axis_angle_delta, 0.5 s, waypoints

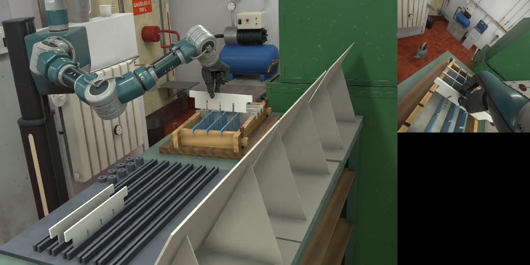R 600 -163 156, 0 5 -100, 28 96 4, 0, tips 15 40 124, 23 54 125, 6 54 125, -10 42 56, -22 42 50. Base. Camera 719 -1637 551, -11 94 -34, 99 9 -7

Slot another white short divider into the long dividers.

position: 0.1 -0.1 -1.3; rotation: 0.27 -0.92 0.27 3.5; thumb: 0.0 1.2 -0.4; index: -0.1 -0.6 -0.3; middle: -0.1 -0.6 -0.4; ring: 0.1 -0.1 0.0; little: 0.1 0.0 0.0
base: 0.0 0.0 0.0
